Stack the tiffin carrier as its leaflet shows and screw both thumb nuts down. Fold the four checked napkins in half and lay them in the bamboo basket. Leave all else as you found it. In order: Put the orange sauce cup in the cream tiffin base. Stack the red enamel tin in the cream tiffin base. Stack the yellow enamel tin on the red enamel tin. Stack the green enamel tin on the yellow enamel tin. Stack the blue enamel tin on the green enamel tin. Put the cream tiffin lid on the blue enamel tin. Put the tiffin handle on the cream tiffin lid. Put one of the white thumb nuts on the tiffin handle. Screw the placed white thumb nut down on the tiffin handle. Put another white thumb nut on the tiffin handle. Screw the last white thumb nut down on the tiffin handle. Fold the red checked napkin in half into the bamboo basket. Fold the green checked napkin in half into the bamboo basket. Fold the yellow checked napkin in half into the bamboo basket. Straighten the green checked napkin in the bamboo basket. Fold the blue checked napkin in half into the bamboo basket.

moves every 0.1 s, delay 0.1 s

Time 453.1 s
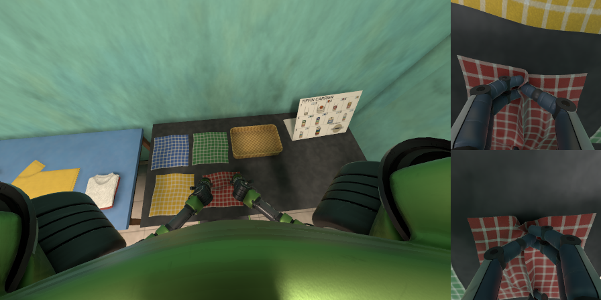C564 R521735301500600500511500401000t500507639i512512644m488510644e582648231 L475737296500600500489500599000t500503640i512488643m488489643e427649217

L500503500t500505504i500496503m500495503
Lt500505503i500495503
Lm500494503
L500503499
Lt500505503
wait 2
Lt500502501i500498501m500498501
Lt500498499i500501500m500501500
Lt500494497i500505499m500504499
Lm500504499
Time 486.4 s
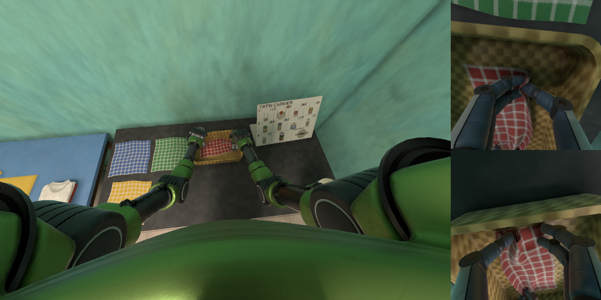C564 R516735372486599497505498400040t500471645i512531646m488525646e549651278 L463734376500600500489500599000t500502643i512489645m488490645e453646279

R500484498
R500483498t500496501i500502501m500507501
R500485499t500487501i500511501m500516501
R500490499t500481500i500518500m500522500
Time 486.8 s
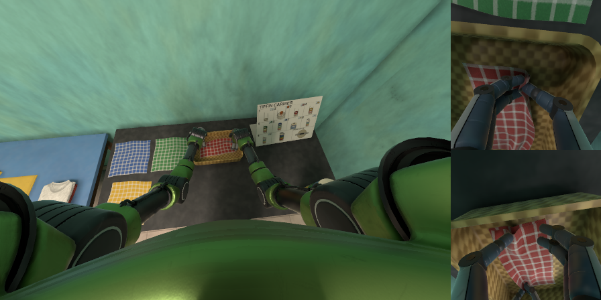C564 R516730372486599497505498400044t500469645i512531647m488528647e549651276 L463734376500600500489500599000t500502643i512489645m488490645e453646278

hold
hold
hold
Rm500501500
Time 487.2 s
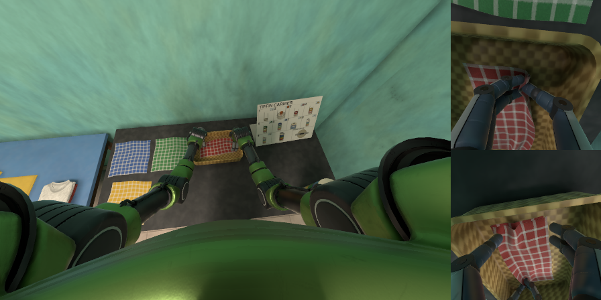C564 R516728372486599497505498400079t500452645i512547646m488548646e549651276 L463734376500600500489500599000t500502643i512489645m488490645e453646278

hold
Rt500509500i500491500m500491500
R498499498500499499500t500513500i500488500m500487500
R496499496501499497500t500513500i500488500m500488500
R494499494501498496500t500512500i500488500m500488500
